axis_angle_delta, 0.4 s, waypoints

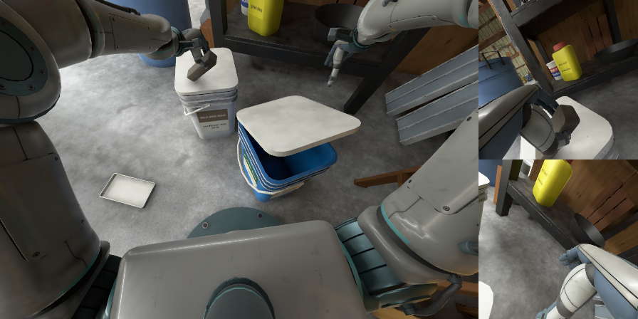R 606 -394 449, 0 1 -100, 94 -33 0, 93, tips 15 -10 122, 21 103 119, 4 105 123, -13 105 119, -28 101 98. L 703 30 469, 25 -34 -91, -92 22 -34, 34, tips 15 -23 122, 22 -72 123, 5 -72 124, -12 -67 119, -28 -66 108. Camera 114 -8 799, 47 -6 -88, -13 -99 0

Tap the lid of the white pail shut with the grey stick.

right position: 0.0 0.0 -0.1; rotation: -0.07 -0.07 0.99 0.4
left position: 0.0 0.0 -0.3; rotation: -0.83 0.54 -0.11 0.5; gripper: 2.0; thumb: 0.4 -3.3 -1.3; index: -0.1 2.2 -0.5; middle: 0.0 1.3 -0.4; ring: 0.0 -0.1 0.1; little: 0.0 0.0 0.0
